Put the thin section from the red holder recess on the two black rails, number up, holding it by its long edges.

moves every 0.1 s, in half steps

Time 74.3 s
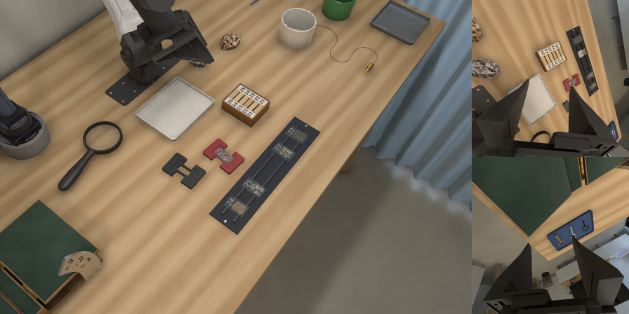C558 R419672262538592492575474561075 L494664415549585482532463413075

L500500500500500500468
L502504494496496500500
L505510484488488498500
L507514470476476495500
L510520456462464494500
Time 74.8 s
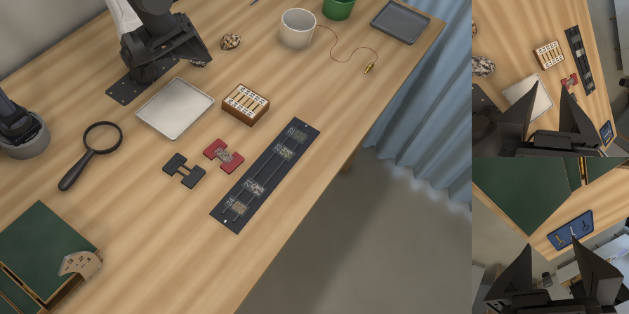C558 R419672262538592492575474561075 L493665413549584479534459416043

L514522449448450496500
L518520443436438497500
L521518439426430501500
L521518435420428505500
L519518433415426512500
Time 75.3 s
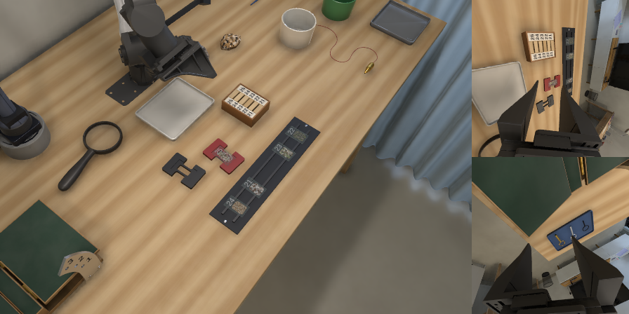C558 R419672262538592492575474560075 L495670404556577469556437446043

L517522431413428520500
L513522428413430526500
L513524428415432532500
L513520424414434538500
L515510419414436542500
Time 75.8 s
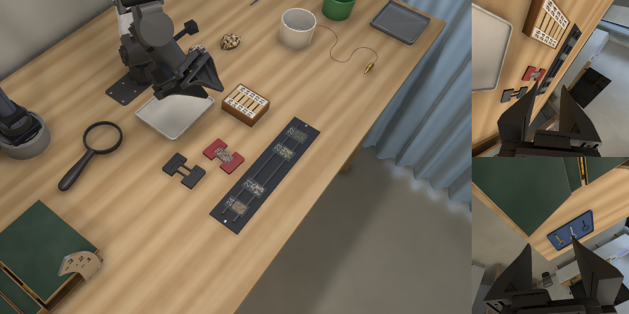C558 R419672262538592492575474560075 L498674394560570460576436502043

L516508415418438547500
L514514414424438551500
L514516412430438555500
L516516413434436555500
L515520417440436556500
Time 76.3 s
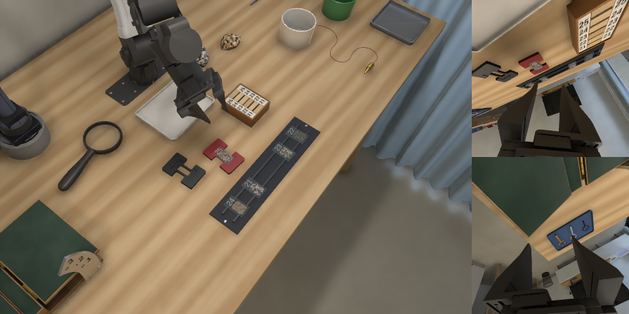C558 R419672262538592492575474561075 L500680385555572458582464545043

L513526426450440554500
L513528436458448546500
L512526446466458537500
L506528460475470527500
L499532474483480517500
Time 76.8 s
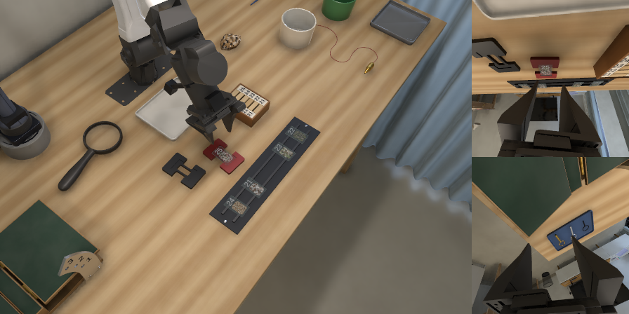C558 R419672262538592492575474560075 L501689377546579460569496572043

L499530482490488512500
L498526488
hold
hold
hold
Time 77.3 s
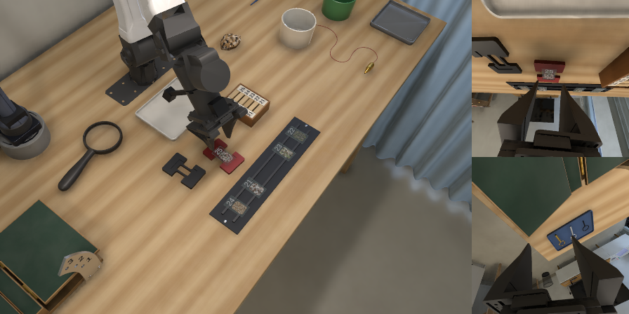C558 R419672262538592492575474560075 L501691375545579459567500575043

L500510496
L500518496496496504500
L500526494494494506500
L502536492492488510500
L504542490490484512500
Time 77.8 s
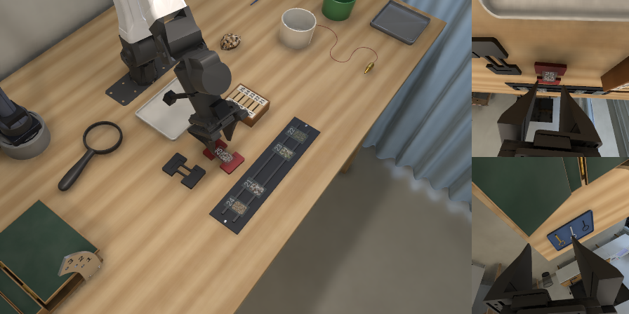C558 R419672262538592492575474560075 L502693375545579459565502576043

L507540486488482509500
L509536484486484507500
L509528484486486505500
L506528488
L500530496
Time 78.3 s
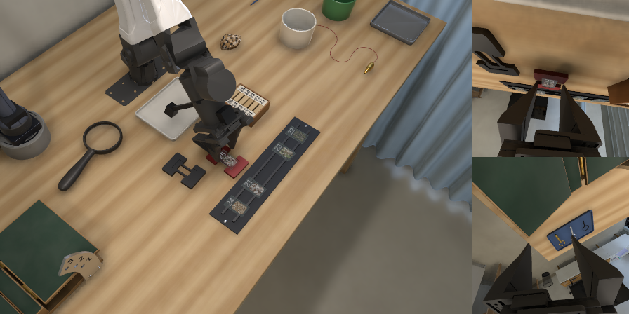C558 R419672262538592492575474561075 L504697371547577457559509580043

L494530502
hold
L486532511
hold
hold
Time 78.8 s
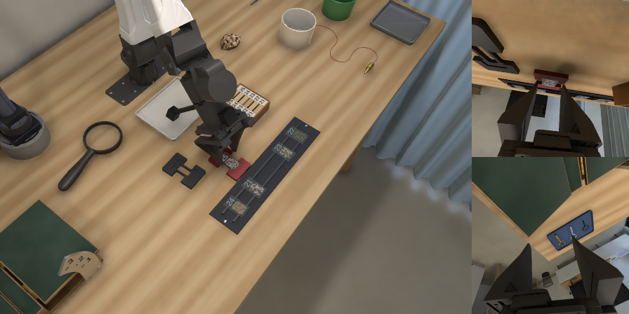C558 R419672262538592492575474561075 L505697370548575455558511581043

L496504506504498506500
L504482498502496502500
L510478492504494502500
L515480487508492504500
L517486485508490504500
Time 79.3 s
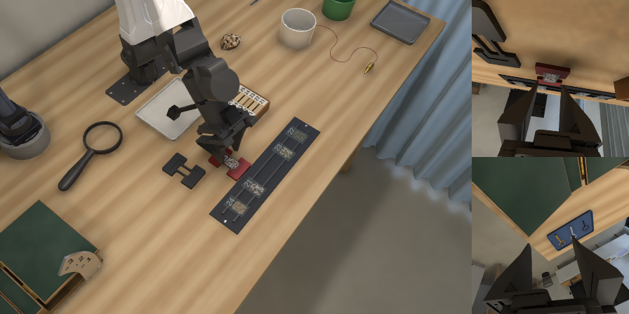C558 R419672262538592492575474561075 L507694368549576456557510581043

L512498489
L504508496
L500510500504494504500
hold
hold
hold
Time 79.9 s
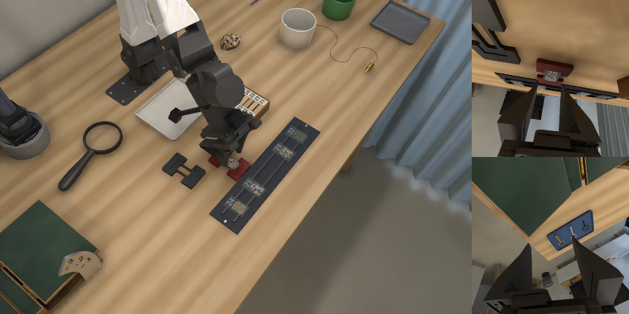C558 R419672262538592492575474561075 L508694367548577459555510583043

L500512502502496500500
L496522506504496502500
L494528508506496502500
L492534508506494502500
L492532506506494502500
L494528504
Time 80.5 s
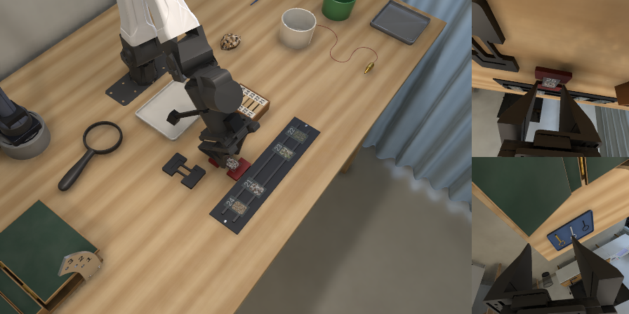C558 R419672262538592492575474561075 L507697368548579461554509584043

L498522502
L498518502
L498516502
L498516502
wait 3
L498516502500496500497
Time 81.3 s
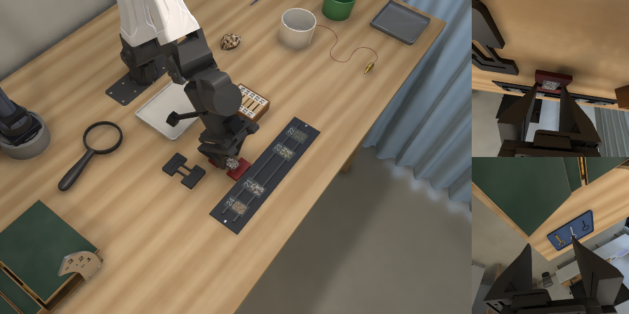C558 R419672262538592492575474561075 L506698368548579462553508584042

hold
L498516504502496500497
hold
L498516506502496500497
hold
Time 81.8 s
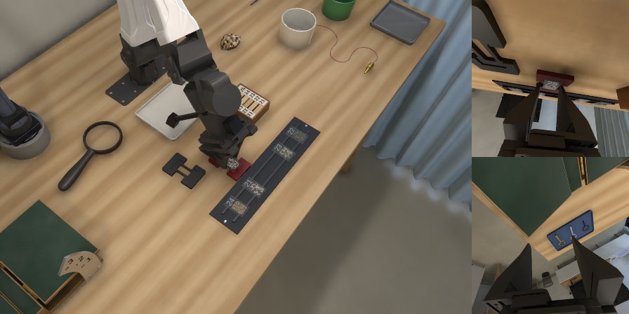C558 R419672262538592492575474561075 L507698368548579462553509585034

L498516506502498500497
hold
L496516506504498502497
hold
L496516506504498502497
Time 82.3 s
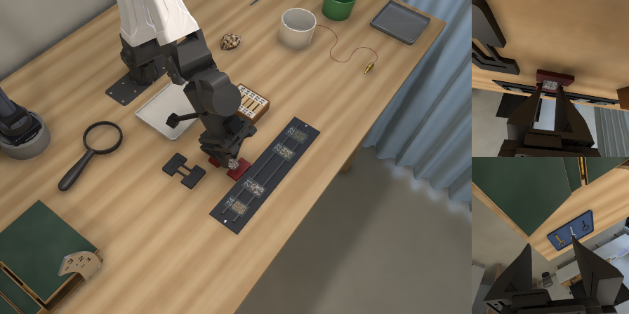C558 R419672262538592492575474561075 L507698368549578462553509585028

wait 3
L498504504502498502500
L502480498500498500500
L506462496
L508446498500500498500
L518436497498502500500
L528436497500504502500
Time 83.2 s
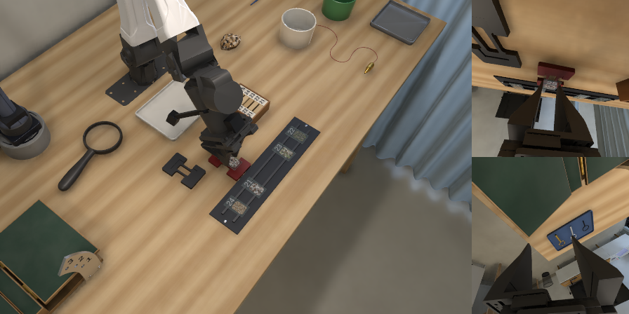C558 R419672262538592492575474561075 L508694367549579462552509585027

L546450498502504506500
L566466499
L580490493
L585514488504504506500
L573530485502506504500
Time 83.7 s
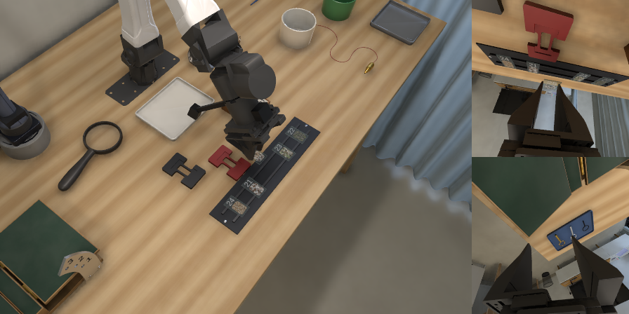C558 R419672262538592492575474561075 L521687366549578462551510586026

L555534484
L537532486498506500500
L523528487498506500500
L516522489
L510518492498504500500
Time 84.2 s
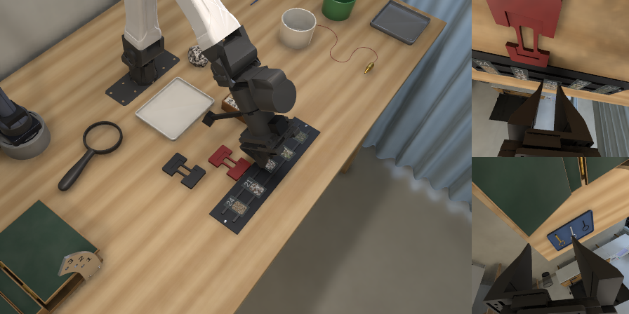C558 R419672262538592492575474561075 L526694366546581464551509585026

L506516496
L504516498
hold
hold
hold
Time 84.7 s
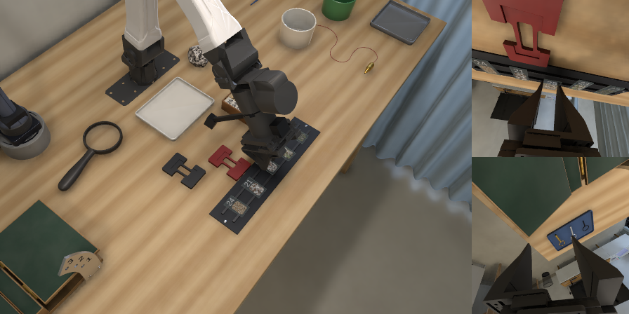C558 R419672262538592492575474561075 L527695365546580462552510585026

hold
L500518500502500500500
L500522498502498498500
L502526498
L504530498502496496500
L504530498
L504528498500496496500
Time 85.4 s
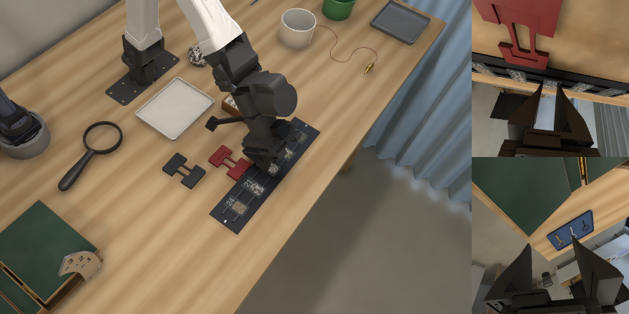C558 R419672262538592492575474561075 L528697365548580463552509585026

hold
L502518498500496498500
L502516498
L500518500
hold
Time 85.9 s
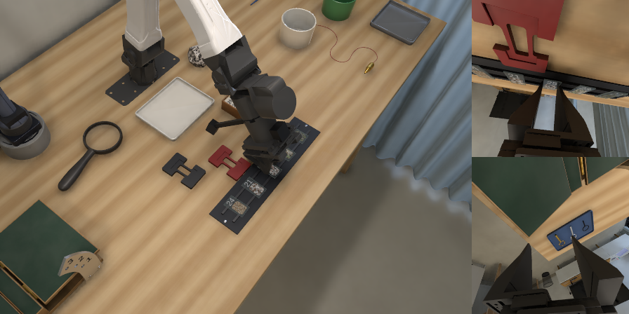C558 R419672262538592492575474561075 L529698364549579463551509586026

hold
hold
L496516502502498502517
hold
hold
hold
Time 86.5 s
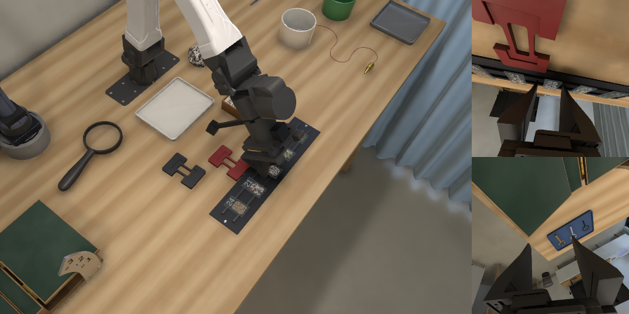C558 R419672262538592492575474561075 L529698364549578463551509586043

L498512502
L502488498500498498500
L506460494498498496500
L504438494
L500418496496498494500
L492402504491496486500
L477400513485496477500
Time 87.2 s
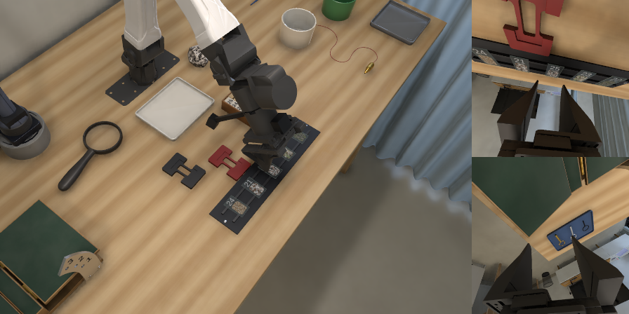C558 R419672262538592492575474561075 L529688363552576461551509585043

L465414525485496475500
L455440532487494477500
L461464530491494484500
L471476523
L483482513494494492500
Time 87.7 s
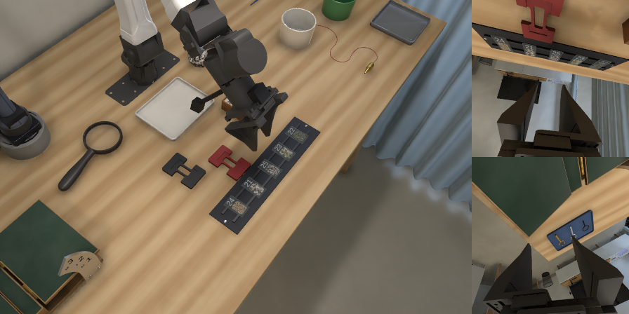C558 R419672262538592492575474561075 L522678368560567456552509585043

L492486508
hold
L496496504498498496500
hold
L498496502
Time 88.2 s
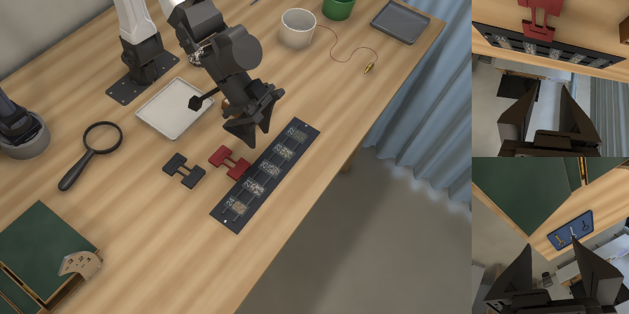C558 R419672262538592492575474561075 L521677369561566456551509586043

hold
hold
hold
hold
hold
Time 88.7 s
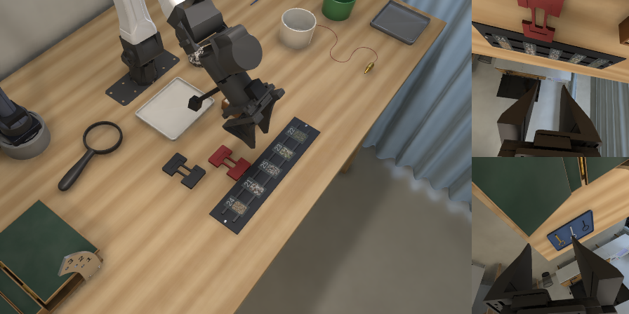C558 R419672262538592492575474561075 L521677369561566456551509586043

hold
hold
hold
hold
hold
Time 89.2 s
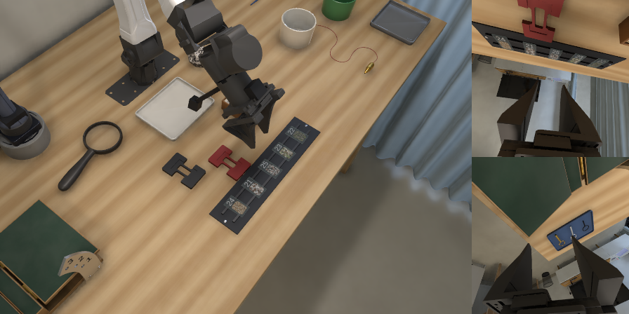C558 R419672262538592492575474561075 L521677369561566456551509586043

done
